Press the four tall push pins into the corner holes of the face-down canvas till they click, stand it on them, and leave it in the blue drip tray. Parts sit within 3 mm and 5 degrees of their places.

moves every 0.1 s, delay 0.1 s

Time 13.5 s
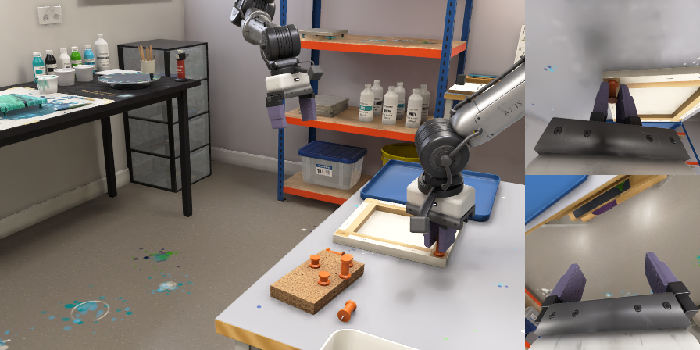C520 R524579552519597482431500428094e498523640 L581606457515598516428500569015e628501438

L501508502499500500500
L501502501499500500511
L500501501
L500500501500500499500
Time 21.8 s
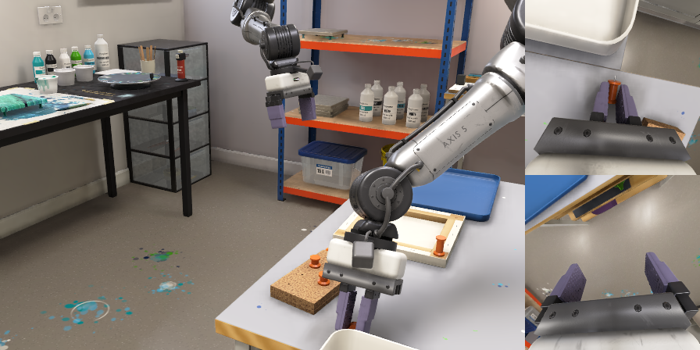C520 R523579552519597482431500428094e498523640 L535608401480590461411500546015e603517444

L516480554518488492500
L517487558524484491500
L517491558527482491500
L516494557528482493500
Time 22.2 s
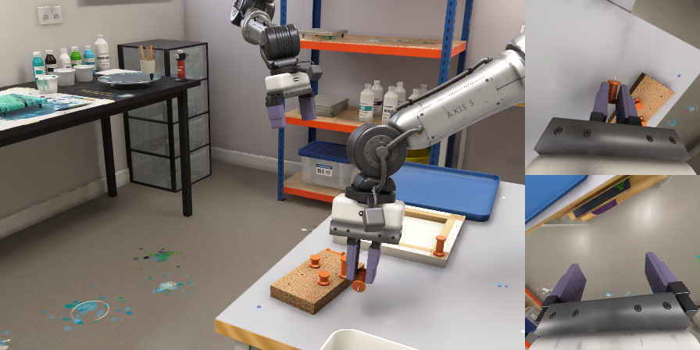C520 R523579553519597482431500428094e498523640 L541600422494598483404499529015e613513442

L515495556529482495500
L514496555529482496500
L513497554529482498500
L511497554529481500500
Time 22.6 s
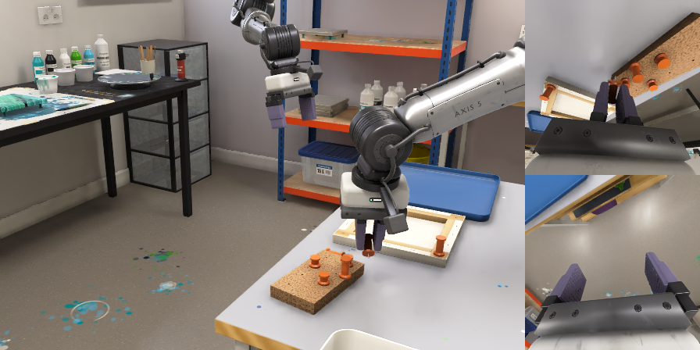C520 R523579552519597482431500428094e498523640 L547598444500598522400500504015e617514445

L511498553529481502500
L511498552529482504500
L511499552529482506500
L510499552527482508500
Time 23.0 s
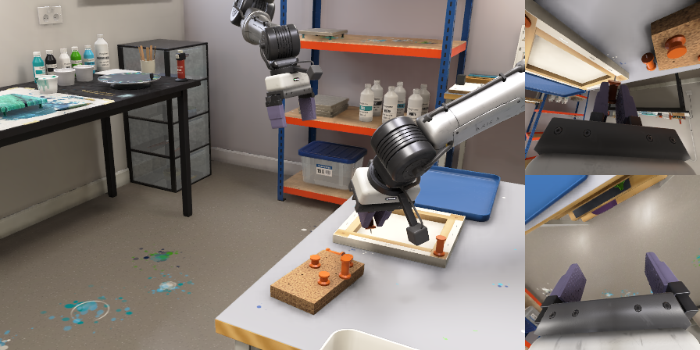C520 R523579552519597482431500428094e498523640 L552597466487581557403500478015e625517453

L510500553527482510500
L510502553525483510500
L511505552521485510500
L509508543515489508500
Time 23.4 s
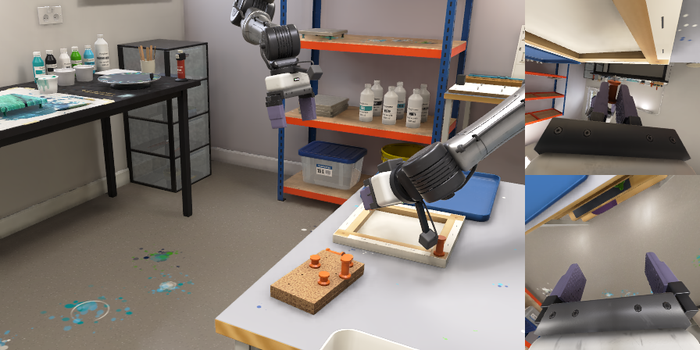C520 R523579552519597482431500428094e498523640 L556598488461552576411500454015e634521469

L507510528
L503508513502499501500
L501504504500500500500
L500501501
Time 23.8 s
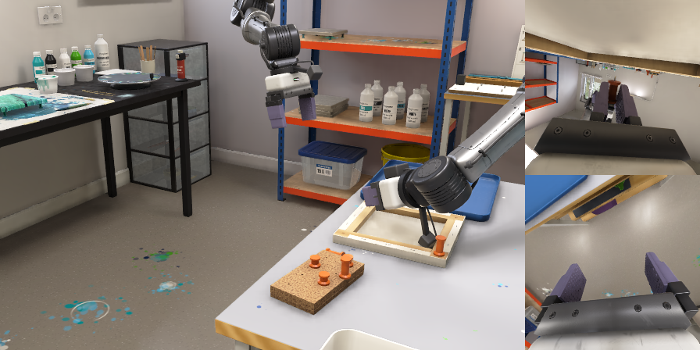C520 R523579552518597482431500428094e498523640 L558601498453542577415500448015e636524481

hold
hold
L499500506
L498500512
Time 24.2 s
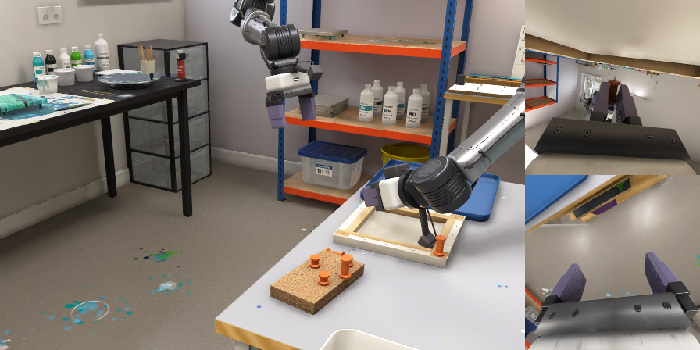C520 R523579553519597482431500428094e498523640 L558601498452542577415500448015e636524481

L498500517
L498500515
L499500509
L499500503
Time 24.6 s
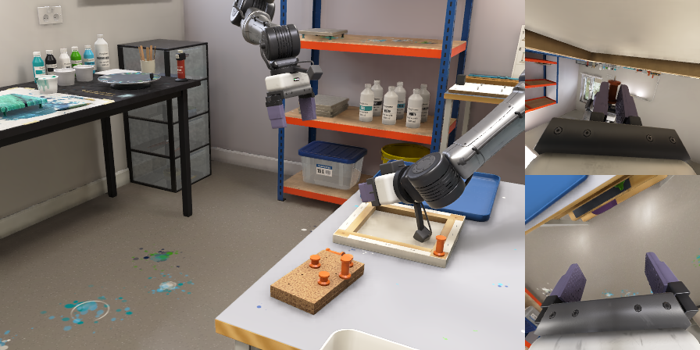C520 R523579553519597482431500428094e498523640 L557601504453542577415500448015e636525484

hold
hold
L503501506501500500500
L506501513
L510502522
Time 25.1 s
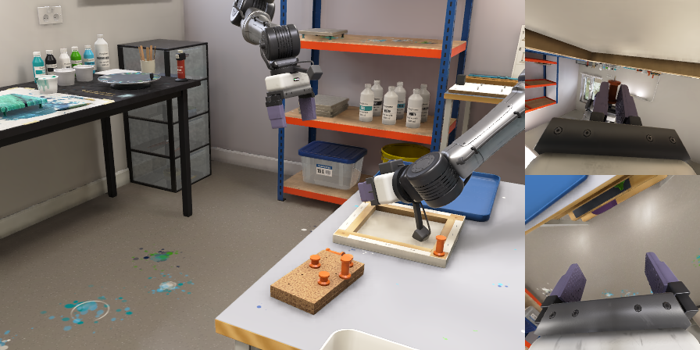C520 R523579552518597482431500428094e498523640 L558601505453542577415500448015e636525485

L512503525
L511505522
L507506515
L503506507
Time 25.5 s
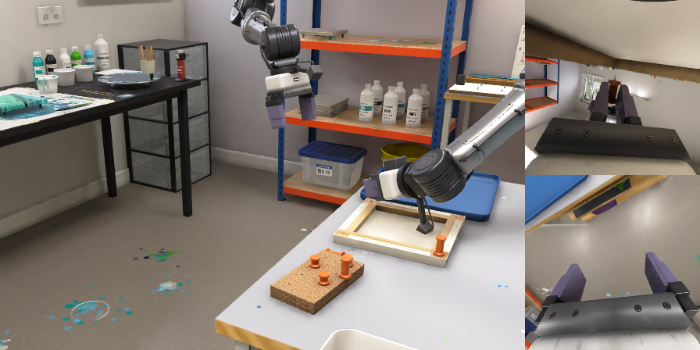C520 R524579553519597482431500428094e498523640 L562602514452542577415500448015e639524490

L501506502
L500505499
hold
L501502499
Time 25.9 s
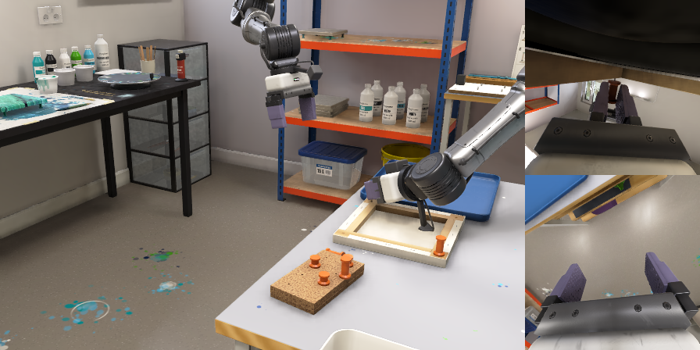C520 R523579552519597482431500428094e498523640 L563605516453541578415500448015e638525491

hold
L502502500
L501502501
L500502501
L499502501
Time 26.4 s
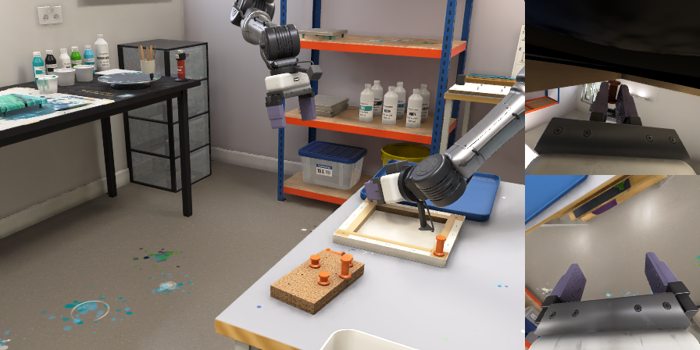C520 R523579552518597482431500428094e498523640 L563605516452541578415500448015e638525492

L499503501
L500505500
L500508501499500499500
L500511501498500499500
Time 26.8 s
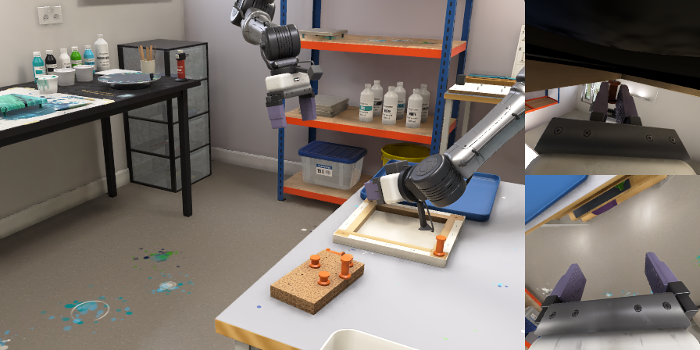C520 R524579552519597482431500428094e498523640 L563605516453541578415500448015e638525491

L499512502497500498500
L499513503496500498500
L499513503
hold
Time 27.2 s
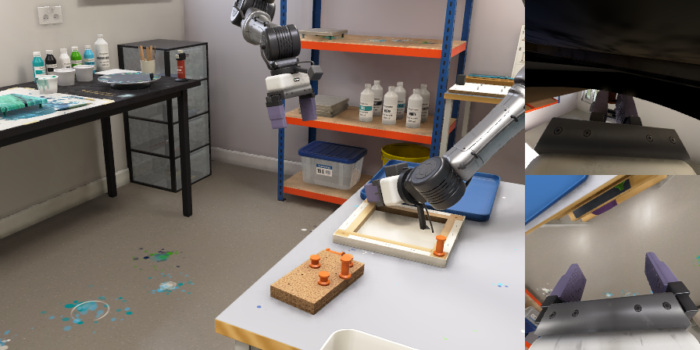C520 R524579552519597482431500428094e498523640 L563606516453541578414500448015e637526492

hold
hold
L500505501498500499500
L501501500499500499511
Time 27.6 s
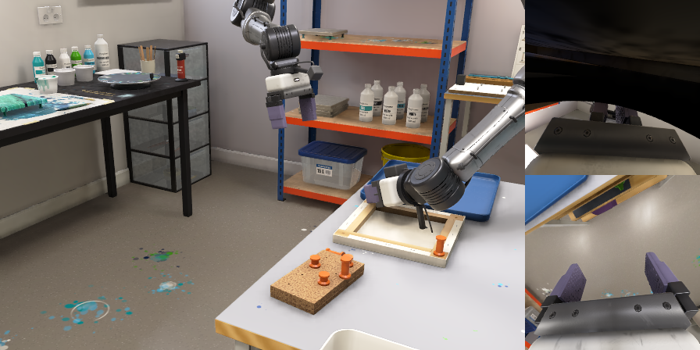C520 R524579552519597482431500428094e498523640 L563607516453541578414500448015e636526492

L501500499500499500500
hold
hold
L499500500
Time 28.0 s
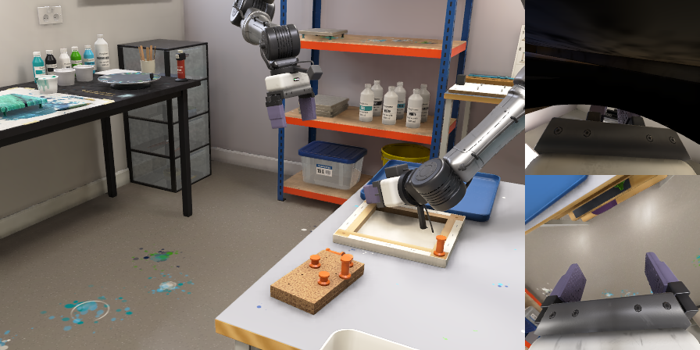C520 R523579553519597482431500428094e498523640 L563607516452541578415500448025e637526492

hold
L500499500
L500493499
L499486496
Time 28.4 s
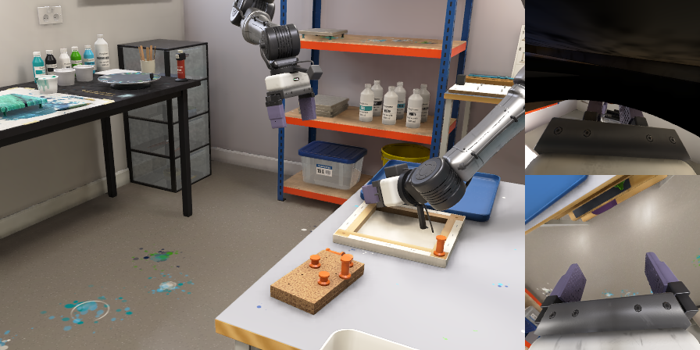C520 R523579553518597482431500428094e498523640 L563607516452541578415500448026e637526492

L495475486498500499497
L491468474496499497500
L487468460492496495500
L484474451489494492500
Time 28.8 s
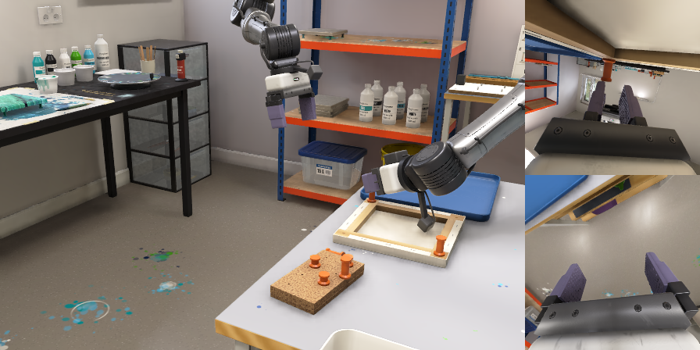C520 R523579553519597482431500428094e498523640 L561598511453544576415500447023e642522487

L482480445486493490500
L480485442484493489500
L480489441483492488500
L481493441483491486500
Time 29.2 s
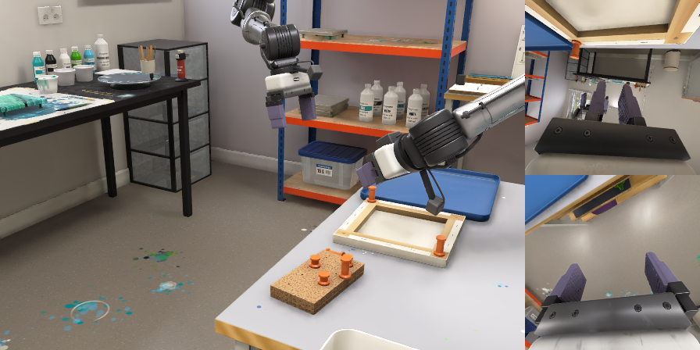C520 R523579553519597482431500428094e498523640 L555589492454561564419501441023e644516472

L481496441483491485500
L481498439483491485500
L481500439484491484500
L483503440485491484500
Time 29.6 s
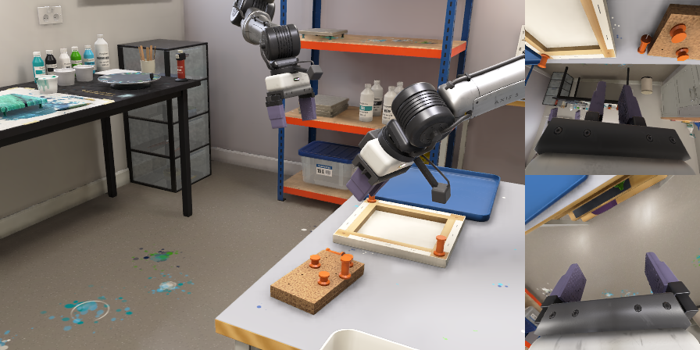C520 R523579553518597482431500428094e498523640 L547586468462582542427500432023e637514461

L483506444486492485500
L486510451488493486500
L490511466492495491500
L495511481496498495500
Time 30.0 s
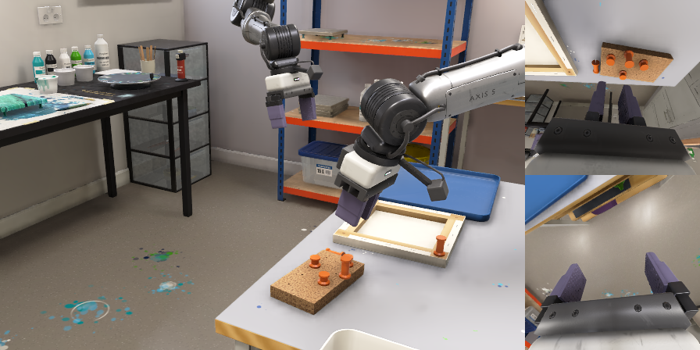C520 R523579552518597482431500428094e498523640 L539588441479596517437501423023e624517453

L499508493498499498500
hold
hold
L500500501
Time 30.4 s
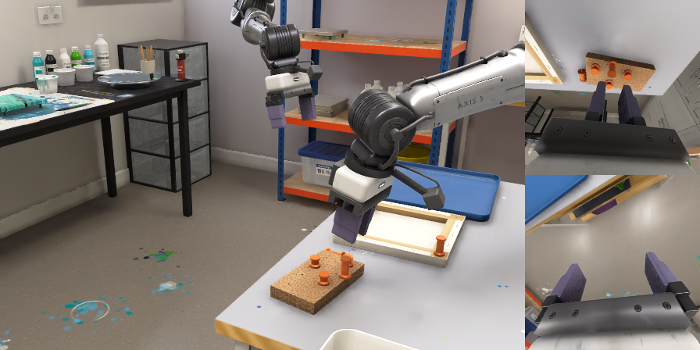C520 R523579553518597482431500428094e498523640 L538592436484598513439500421023e619518452

hold
hold
hold
L500500501
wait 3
L500505500
L501512500
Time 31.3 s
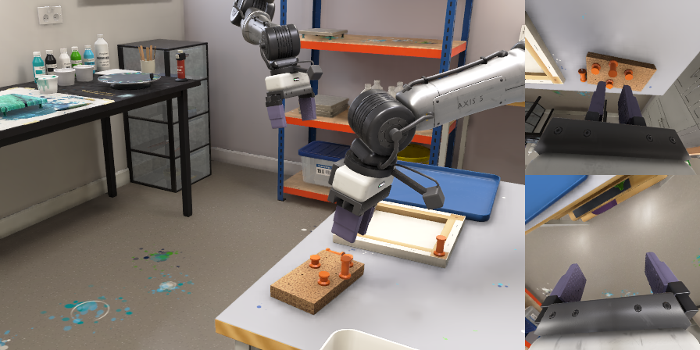C520 R523579553519597482431500428094e498523640 L538592437483598513439500421023e619519452

L501519500
L501521500
L500521500
L500518500
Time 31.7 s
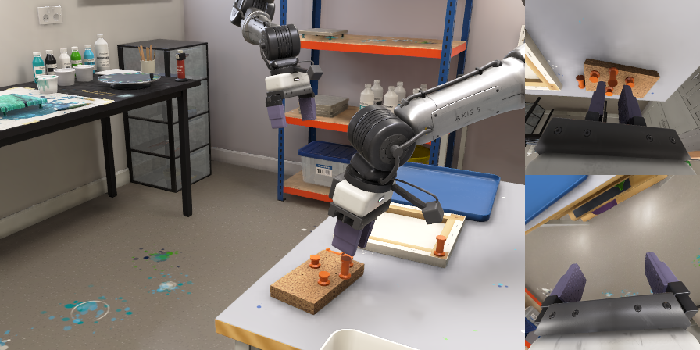C520 R523579553518597482431500428094e498523640 L538598437484598513439500421023e617521454

L500515500
L500512500
L500507500
hold
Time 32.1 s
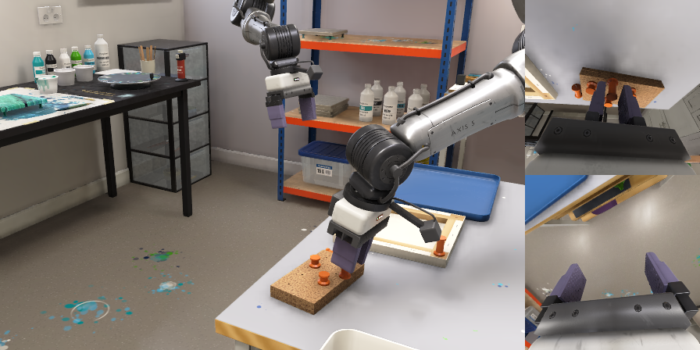C520 R523579553518597482431500428094e498523640 L538604437483598513438500421023e615523456

hold
hold
hold
L500500500500500500477
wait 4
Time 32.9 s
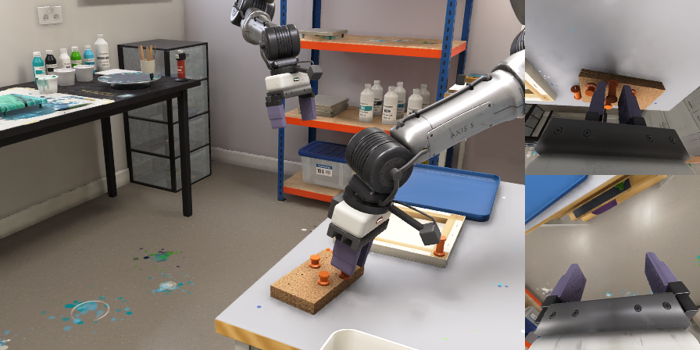C520 R523579553519597482431500428094e498523640 L538605437483598513438500421023e614523456

hold
L500502501
L500504501
L499505501498501497500
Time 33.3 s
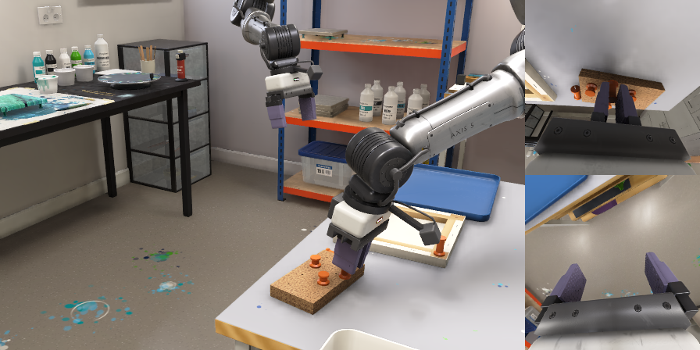C520 R523579552519597482431500428094e498523640 L538605437483598513439500421014e614523456

L498504502494501492500
L498504503490500487500
L496503504488500485500
L495503505488500485500
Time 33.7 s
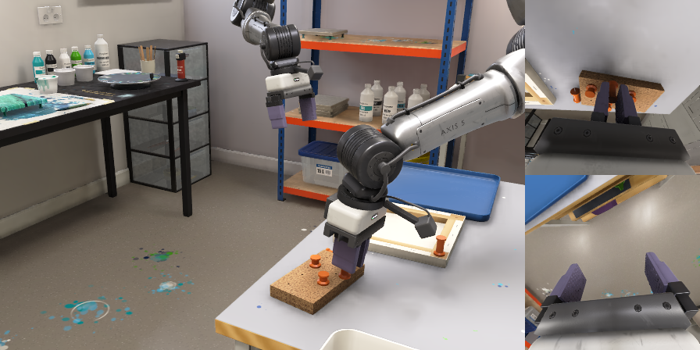C520 R524579552519597482431500428094e498523640 L538605436493600506438500421014e612524456

L494503506489500486500
L496503505489500485500
L497503505488500485500
L497504505488500485500
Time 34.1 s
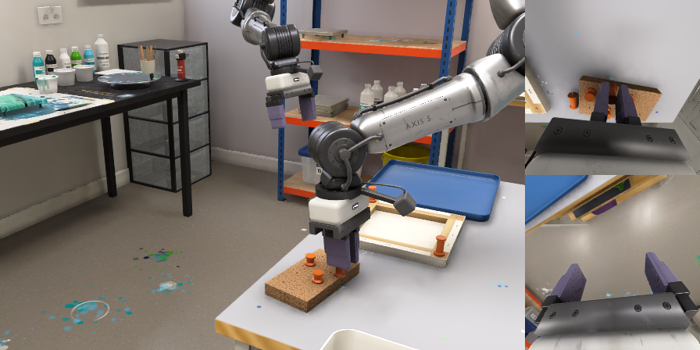C520 R523579552518597482431500428094e498523640 L537605437510599492438500421014e604527458

L496504506489500485500
L495504506489500486500e472505506
L495505507489500486500e471505506
L496502506491500489500
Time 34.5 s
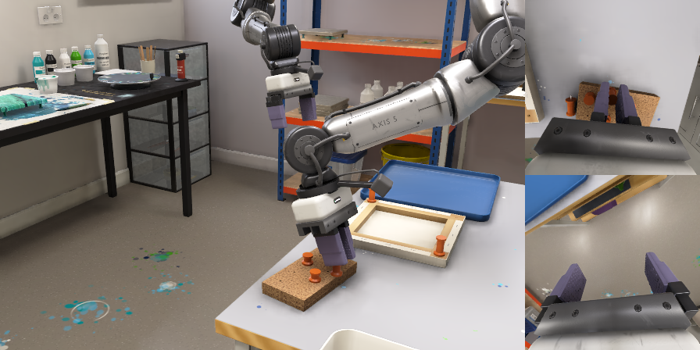C520 R524579552519597482431500428094e498523640 L536604438532591475438500421014e595529460

L497497506496500494500
L499491504
L501486500
L501487498
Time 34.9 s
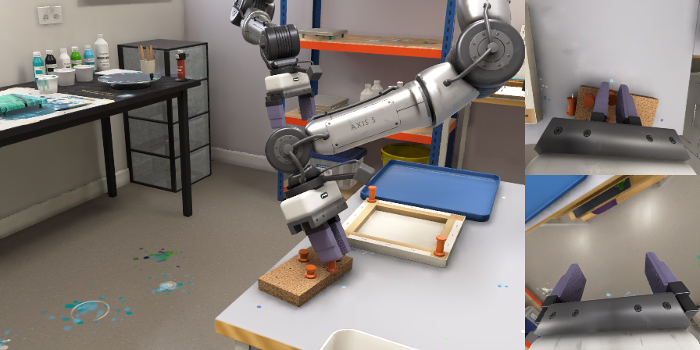C520 R523579553518597482431500428094e498523640 L535603440541585468438500421015e590530461

L500493500
L500498501
hold
hold
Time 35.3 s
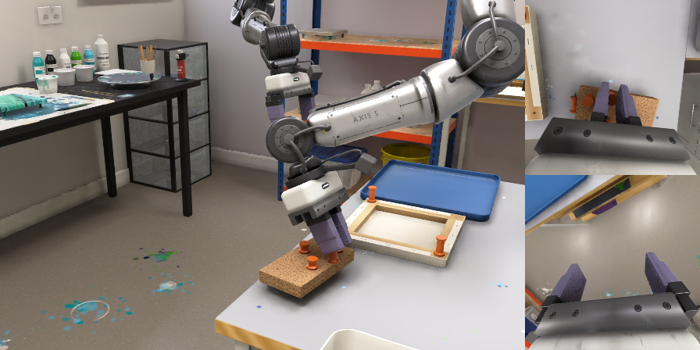C520 R523579553519597482431500428094e498523640 L535600440541585468438500421015e591529460

hold
hold
hold
hold
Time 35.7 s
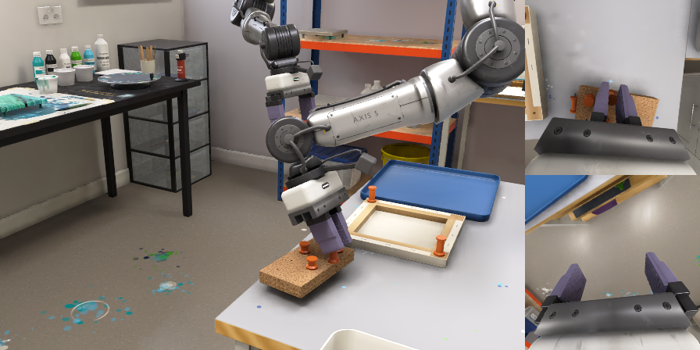C520 R523579553519597482431500428094e498523640 L535600439541585468438500421015e591529460

hold
hold
hold
hold
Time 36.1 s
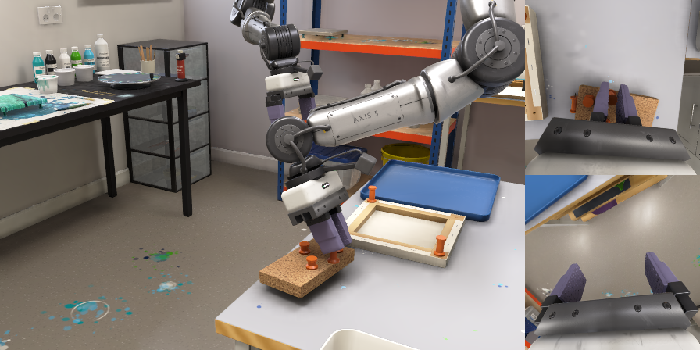C520 R523579553519597482431500428094e498523640 L535600440541585468438500421015e591529460

hold
hold
hold
hold
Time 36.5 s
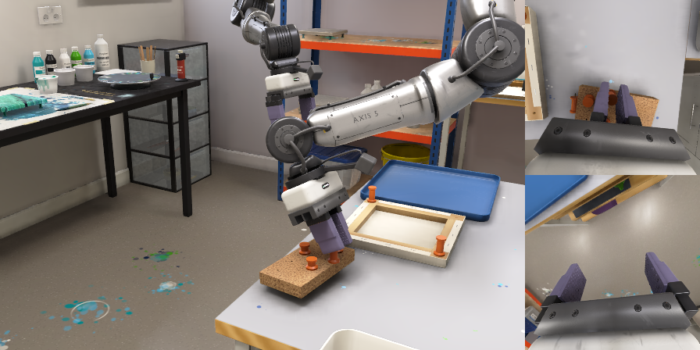C520 R523579553519597482431500428094e498523640 L535600439541585468438500421015e591529460

hold
hold
hold
hold
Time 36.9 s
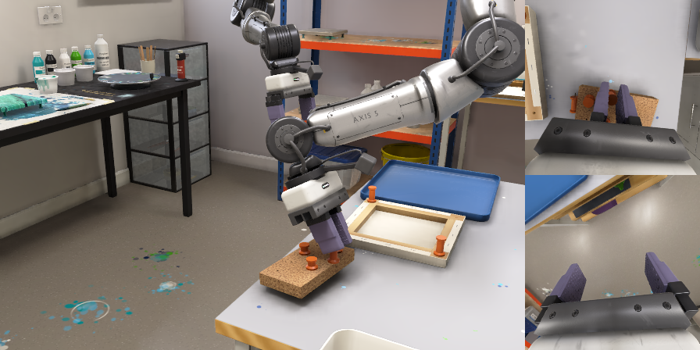C520 R523579553519597482431500428094e498523640 L535600439541585468438500421015e591529460

hold
hold
hold
hold
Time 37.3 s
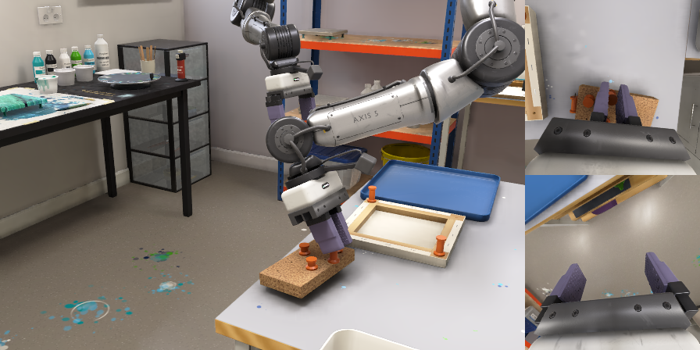C520 R523579553519597482431500428094e498523640 L535600439541585468438500421015e591529460

hold
hold
hold
hold
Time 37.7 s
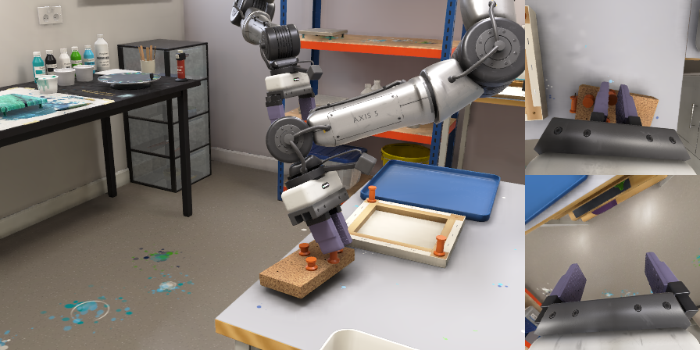C520 R523579553519597482431500428094e498523640 L535600439541585468438500421015e591529460

hold
hold
hold
hold
